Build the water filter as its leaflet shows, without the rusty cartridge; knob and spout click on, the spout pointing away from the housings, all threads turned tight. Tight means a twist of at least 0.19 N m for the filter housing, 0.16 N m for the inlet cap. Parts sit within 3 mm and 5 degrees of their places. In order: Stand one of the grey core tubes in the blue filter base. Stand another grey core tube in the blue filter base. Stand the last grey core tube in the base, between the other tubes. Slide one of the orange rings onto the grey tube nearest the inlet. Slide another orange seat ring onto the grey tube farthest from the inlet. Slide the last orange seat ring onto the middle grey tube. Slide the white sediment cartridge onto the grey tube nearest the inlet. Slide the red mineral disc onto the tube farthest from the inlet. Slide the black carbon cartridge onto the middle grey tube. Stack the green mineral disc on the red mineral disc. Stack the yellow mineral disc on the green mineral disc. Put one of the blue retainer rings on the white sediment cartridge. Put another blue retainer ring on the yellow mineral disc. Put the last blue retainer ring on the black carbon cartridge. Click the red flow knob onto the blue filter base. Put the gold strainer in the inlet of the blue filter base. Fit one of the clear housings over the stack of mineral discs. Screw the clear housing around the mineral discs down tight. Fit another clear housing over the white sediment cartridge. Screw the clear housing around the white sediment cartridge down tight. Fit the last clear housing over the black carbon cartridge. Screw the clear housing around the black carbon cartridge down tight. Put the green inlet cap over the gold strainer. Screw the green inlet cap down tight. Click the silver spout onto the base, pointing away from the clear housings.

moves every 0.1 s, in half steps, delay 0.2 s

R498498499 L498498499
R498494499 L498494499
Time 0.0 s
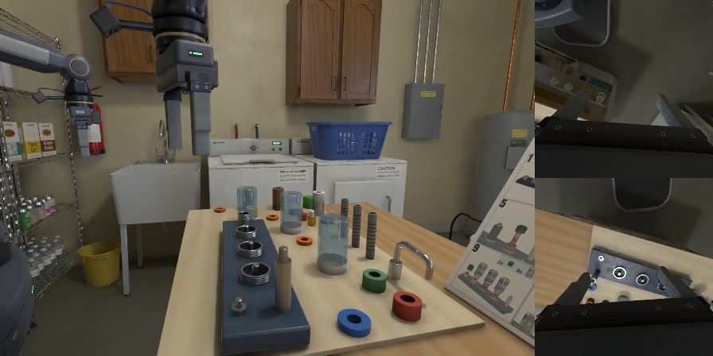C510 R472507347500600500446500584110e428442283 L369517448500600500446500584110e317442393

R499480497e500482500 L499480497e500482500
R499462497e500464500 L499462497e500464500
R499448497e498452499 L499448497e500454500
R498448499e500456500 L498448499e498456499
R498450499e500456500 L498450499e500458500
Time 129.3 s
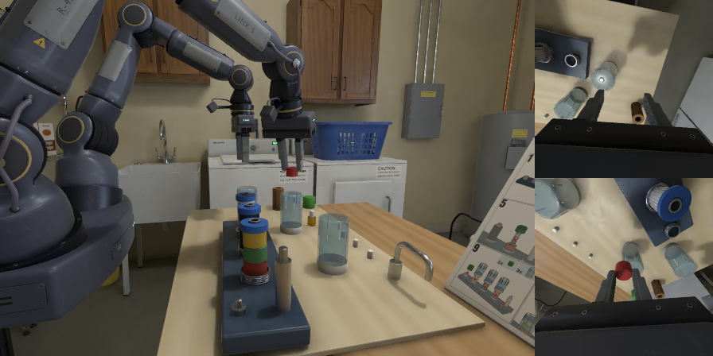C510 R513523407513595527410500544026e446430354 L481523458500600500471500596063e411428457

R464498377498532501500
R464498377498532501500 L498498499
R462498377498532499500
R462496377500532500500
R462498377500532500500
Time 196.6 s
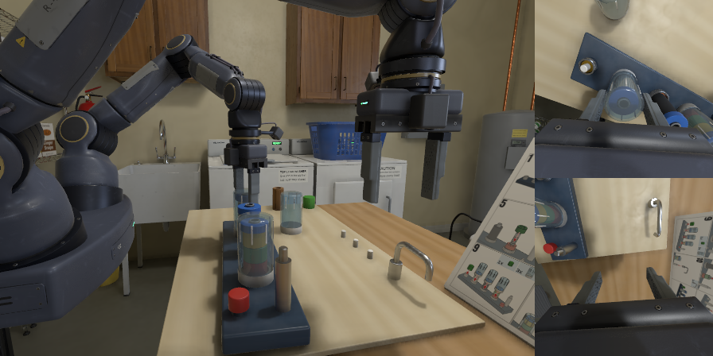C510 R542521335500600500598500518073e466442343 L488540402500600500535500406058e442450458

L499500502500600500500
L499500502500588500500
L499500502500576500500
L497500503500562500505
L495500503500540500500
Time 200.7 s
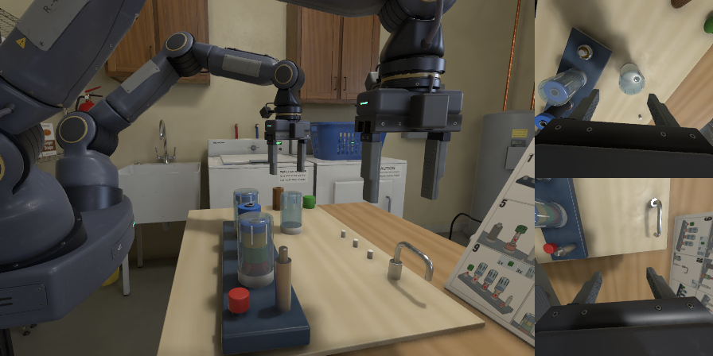C510 R542521335500600500598500518073e466442343 L514529427500600500570500571078e443449453

L501518504500488500500
hold
hold
L496524501
L496550501
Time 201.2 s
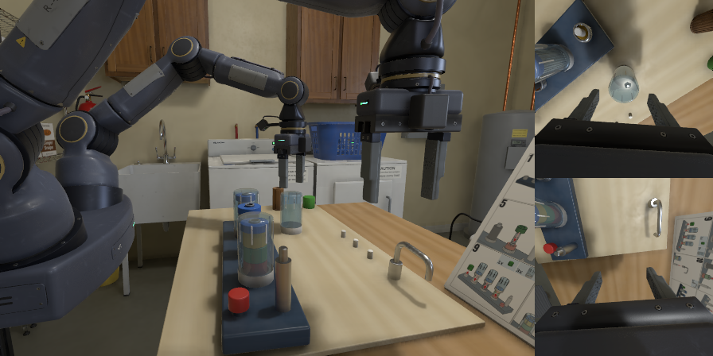C510 R542521335500600500598500518073e466442343 L516535429500600500554500584078e445451452

L496564501
L498552501
L498530501
L498508501
hold
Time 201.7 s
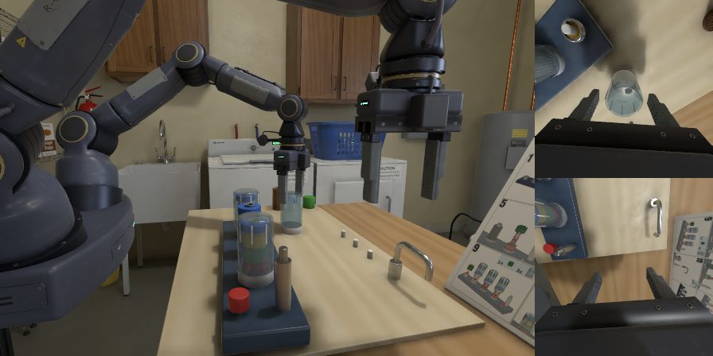C510 R542521335500600500598500518073e466442343 L515548429500600500554500584078e448456453

hold
L498498501500500500474
hold
hold
hold
hold
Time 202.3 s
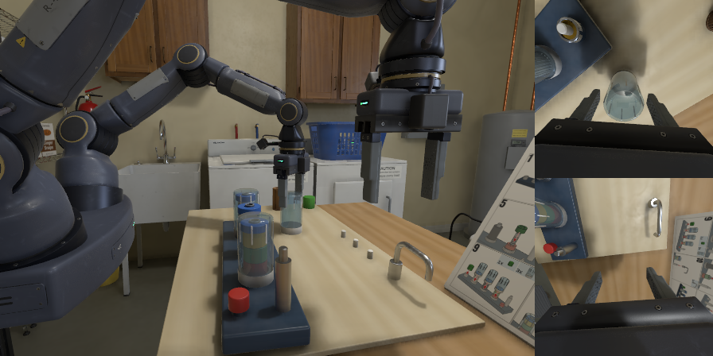C510 R542521335500600500598500518073e466442342 L515548429500600500554500584062e448456453

hold
L498494499
L498470499
L498440499
L498406499
L497388497501496498500
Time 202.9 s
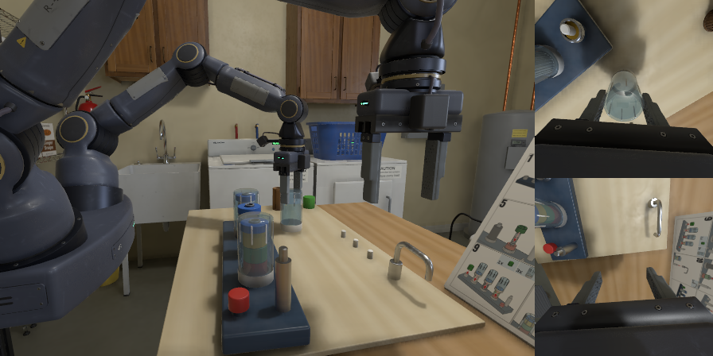C510 R542521335500600500598500518073e466442343 L515542429500600500554500584058e446453453

L493380490501480498500
L485392479500460500500
L479412465499436502500
L476434454499420502500
L473454449500410500500
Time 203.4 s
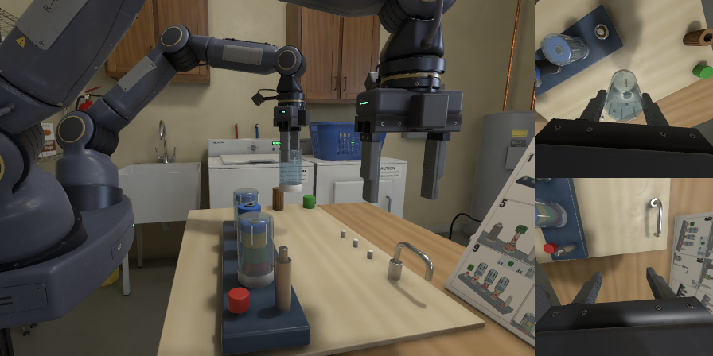C510 R542521335500600500598500518073e466442343 L513515425500600500529500596058e439444448

L472468446500402500500
L470480446500400500500
L470488446498400499500
L470492446498402499500
L472494446500402500500
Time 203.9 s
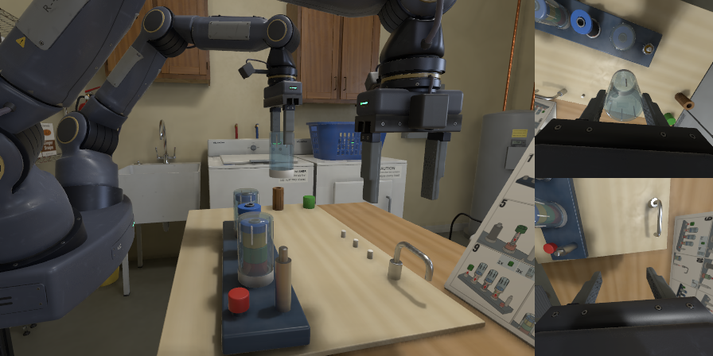C510 R542521335500600500598500518073e466442343 L506507410500600500446500584058e433437438

L470496444500400500500
L472496446500402500500
L472496446498400499500
L470496446498402499500
L471496448500404500500
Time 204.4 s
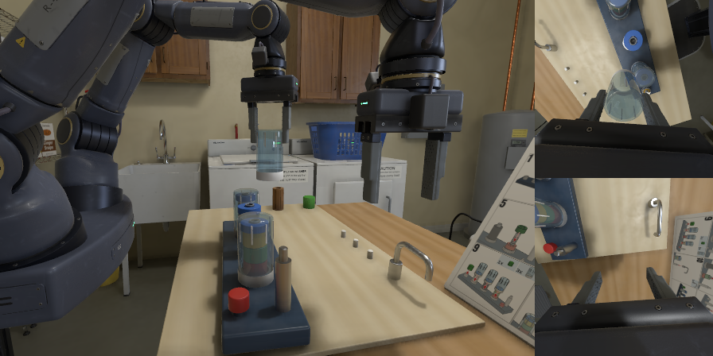C510 R542521335500600500598500518073e466442343 L499506396500600500401500511058e428434426

L471496448500402500500
L472502446500400500500
L473508451500406500500e484502460
L477522464500430500500
L485534479500458500500
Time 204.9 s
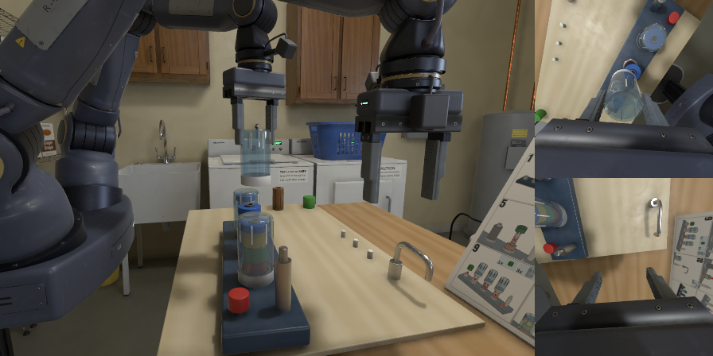C510 R542521335500600500598500518073e466442343 L493507382500600500427500431058e422433414

L494526492500482500500e500506479
Le498504487
hold
hold
hold
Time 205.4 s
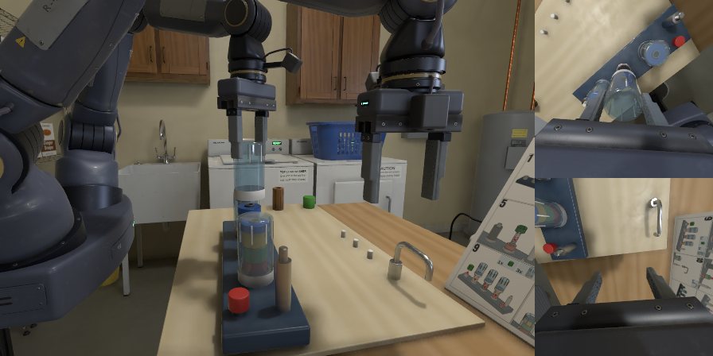C510 R542521335500600500598500518073e466442343 L491512379500600500442500419058e421434410

hold
L498514501e501504490
L498530499e500508479
L498542499e504510480
L498546501e506512485
L497560503498498499500e509516477
L497574503e513522470
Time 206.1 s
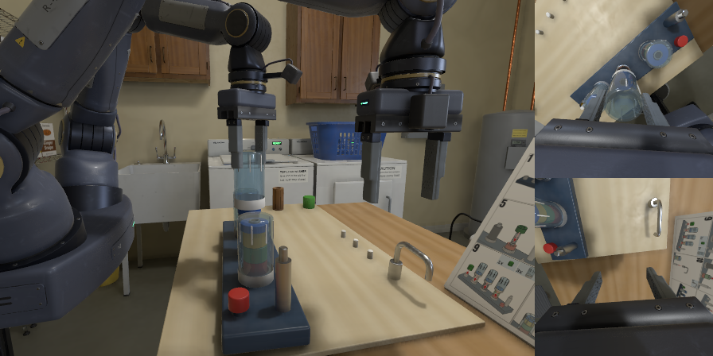C510 R542521335500600500598500518073e466442343 L491517378500600500442500419058e422435407

L499568502
L498552501501500498500
L498528501
hold
hold
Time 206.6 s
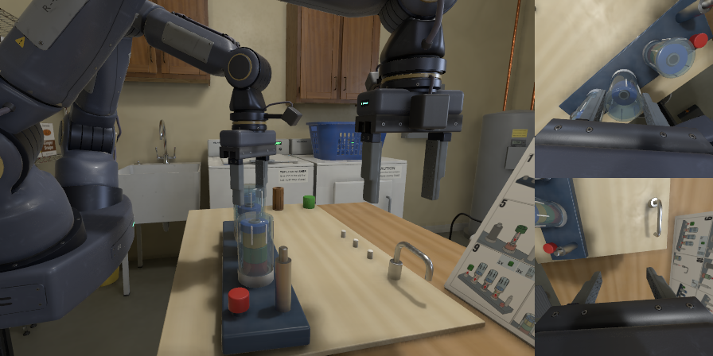C510 R542521335500600500598500518073e466442343 L491535379500600500442500418058e425440402

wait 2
L498502501
L498506501
L498512501
L498514501500508500500
L495514503500548500500
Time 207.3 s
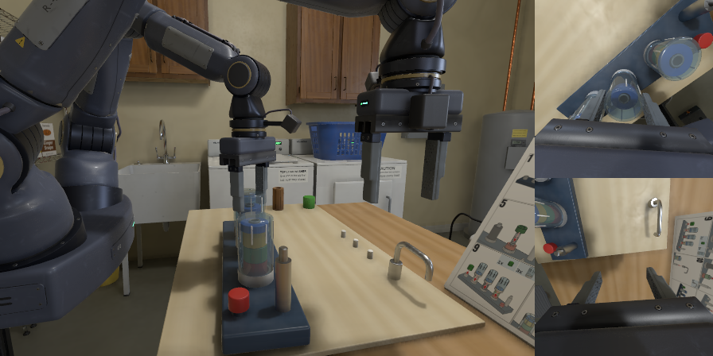C510 R542521335500600500598500518073e466442343 L492536378501600500442500418058e425441401

L495514503500592500500
L497508503500616500500
L498500501500622500500
L498500501500622500500
L498500501500622500500
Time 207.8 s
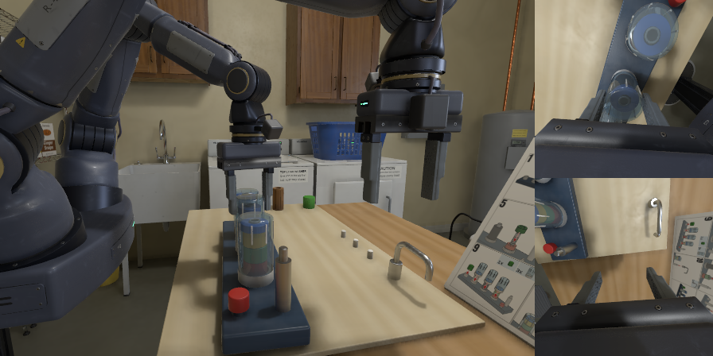C510 R542521335500600500598500518073e466442343 L491538379500600500402500480058e429440408

L498500501500620500500
L498500501500620500500
L498500501500620500500
L498500501500620500500
L498500501500620500500
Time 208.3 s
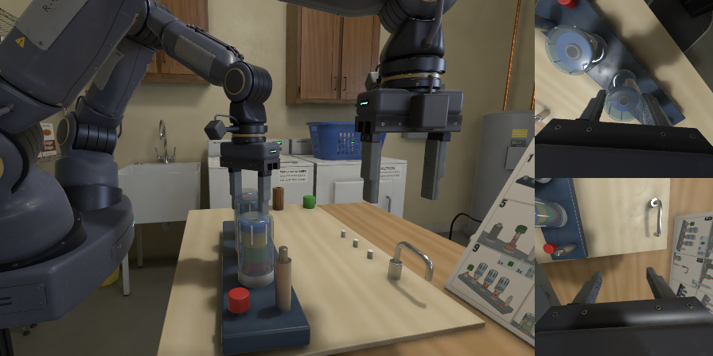C510 R542521335500600500598500518073e466442343 L491538379500600500437500578058e434441417

L498500501500618500500
L498500501500620500500
L498500501500622500500
L498500501500618500500
L499500502500620500500
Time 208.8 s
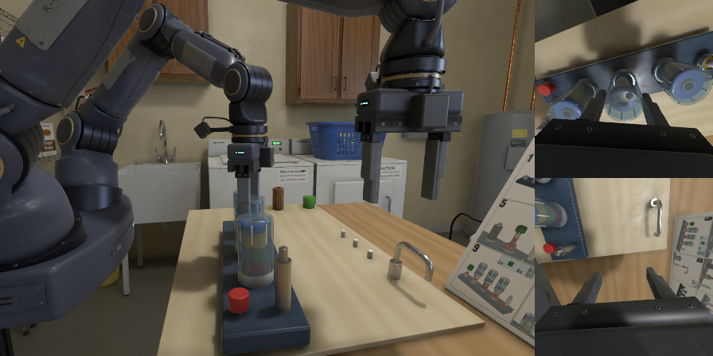C510 R542521335500600500598500518073e466442343 L491538379500600500539500592058e439444426

L499500502500622500500e524524534
L499500502501622498500
L499500502501620498500
L498500499501618498500
L498500499501620498500
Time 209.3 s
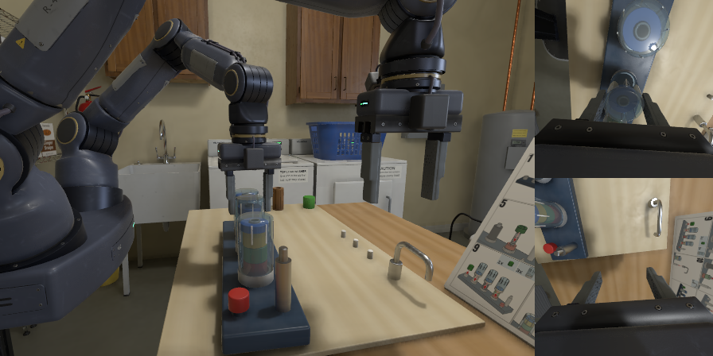C510 R542521335500600500598500518073e466442342 L491539379500600500600500509058e445449434

L498500499500622500500
L498500499500620500500
L498500499500620500500
L498500499500622500500
L498500499500620500500e520530524
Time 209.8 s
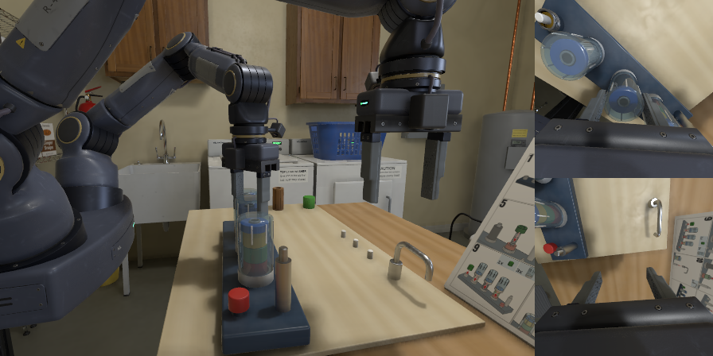C510 R542521335500600500598500518073e466442343 L491539379500600500554500416058e449454439

L498500501500618500500
L498500501500620500500
L498500501500620500500
L498500501500614500500
L498500501500574500500
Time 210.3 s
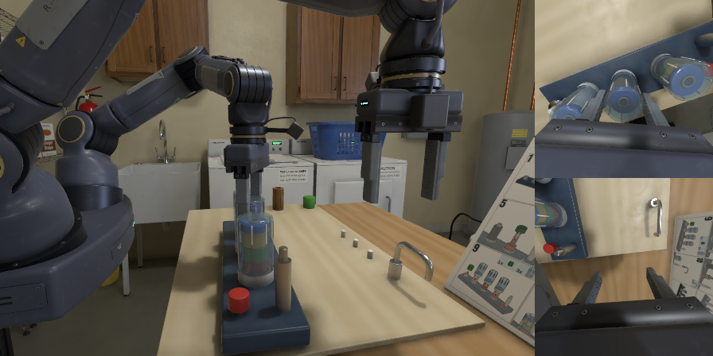C510 R542521335500600500598500518073e466442343 L491539379501600500452500412058e453461445

L498500501500528500500
hold
L498500501500500500500
L498500501500500500515
hold
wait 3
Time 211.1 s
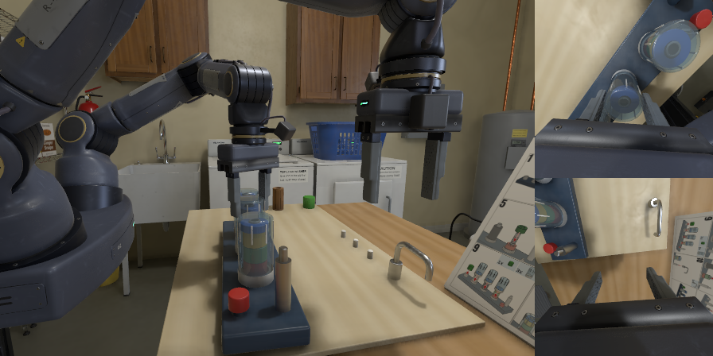C510 R542521335500600500598500518073e466442343 L491539379501600500426500433058e454463446

hold
L498498501500492500500
L498498501500452500500
L498496501500408500500e492486491
L498496501500384500500
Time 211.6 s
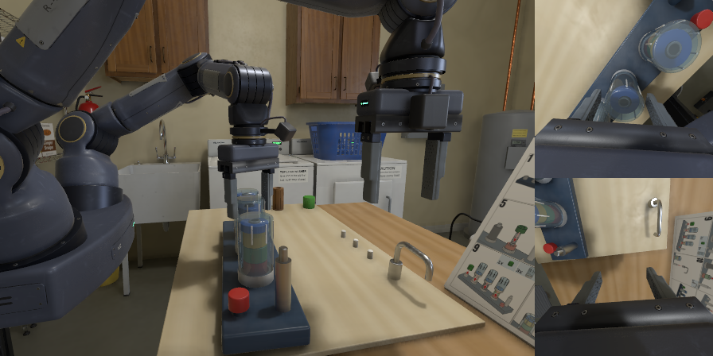C510 R542521335500600500598500518073e466442343 L491539379500600500430500429073e453462445

L498498501500380500500
L498498501500378500500
L496498501500378500500
L498498501500382500500
L498498501500380500500
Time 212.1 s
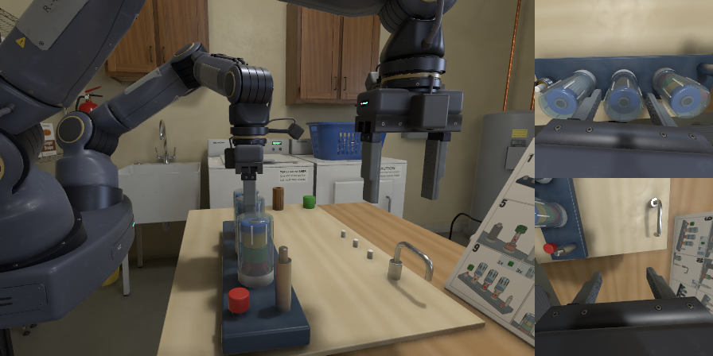C510 R542521335500600500598500518073e466442343 L491539379500600500526500403073e450456441

L498498501500382500500e487482482
L498498501500382500500
L498498501500382500500
L498498501501378498500
L498500501500382500500
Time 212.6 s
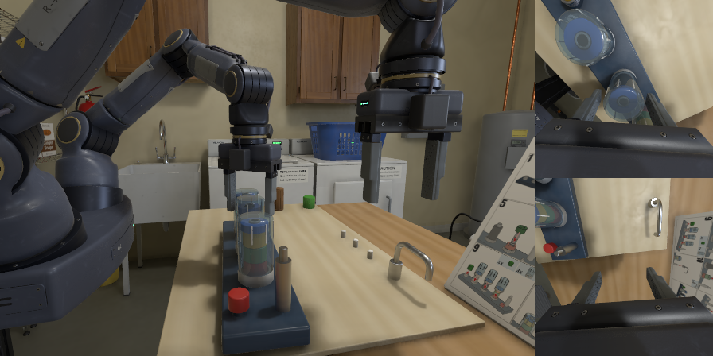C510 R542521335500600500598500518073e466442343 L492539379500600500597500477073e446450435

L498498501500380500500
L498498501500378500500
L496498501500380500500
L498498501498378499500
L498498501498382499500e486490475
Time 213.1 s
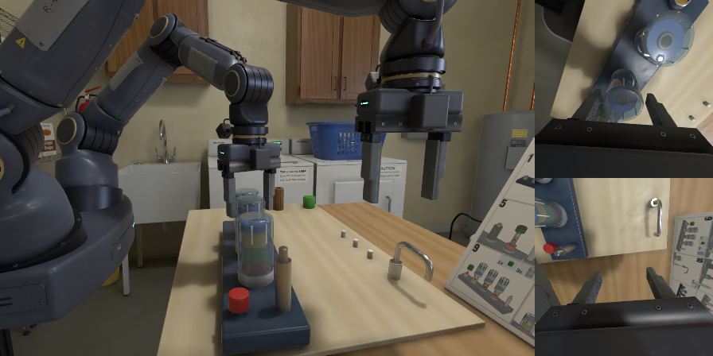C510 R542521335500600500598500518073e466442343 L491539379500600500574500567073e442446429

L498498501500382500500
L498498501500380500500
L498498501500380500500
L498498501500382500500
L498498501500380500500
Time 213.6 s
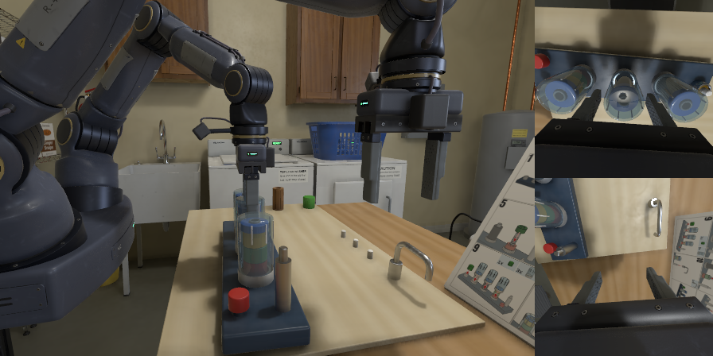C510 R542521335500600500598500518073e466442343 L491539379500600500464500593073e436442419

L498498501500380500500
L498500501500380500500
L498500501500378500500
L498498501500378500500
L498498501501382498500
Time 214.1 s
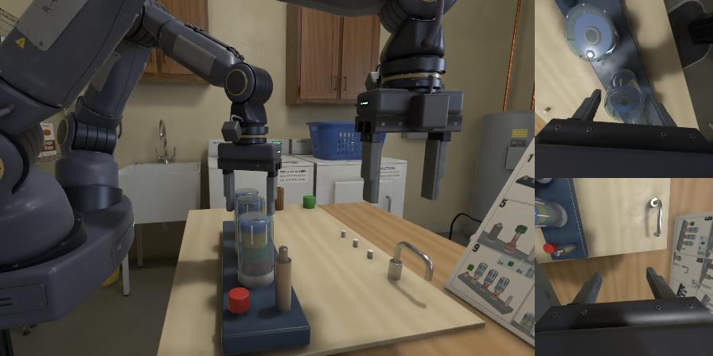C510 R542521335500600500598500518073e466442343 L491539379500600500401500512073e431441409

L498498501501382498500
L496500501498390499500
L498500501498430499500e496504484
L498498501500472500500
hold
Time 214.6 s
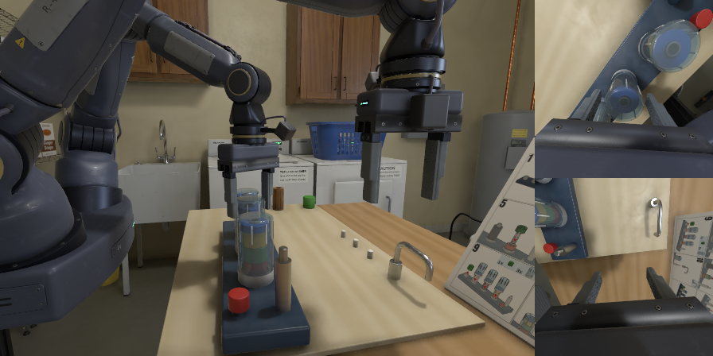C510 R542521335500600500598500518073e466442343 L491539379500600500433500426073e426442401

hold
L498498501500502500480
hold
hold
hold
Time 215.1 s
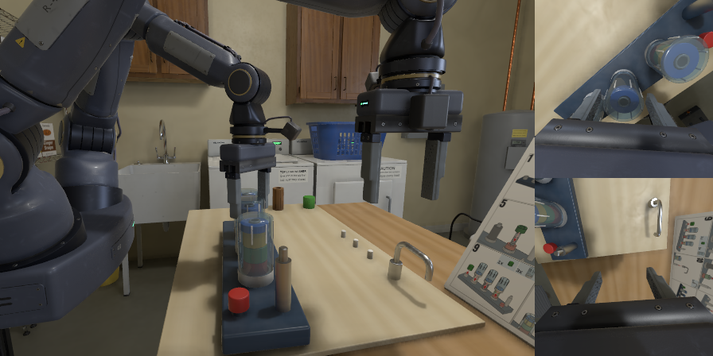C510 R542521335500600500598500518073e466442343 L491539379500600500442500418073e426442401

hold
hold
L498500501500508500500
L498500501500548500500
L498502501500592500500
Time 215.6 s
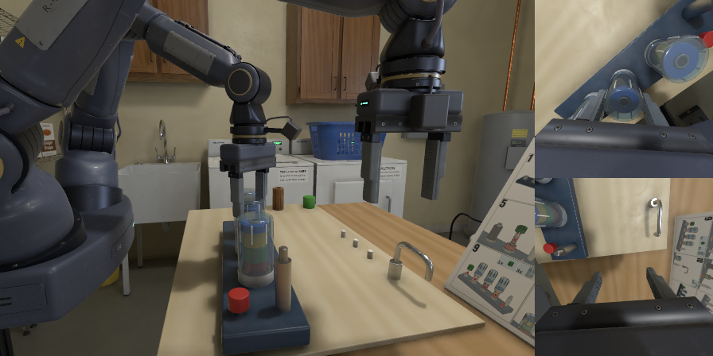C510 R542521335500600500598500518073e466442343 L491539379500600500441500420057e426442401

L498502501501616498500
L498502501501620498500
L498502501500620500500
L498502501500620500500
L499502502500620500500
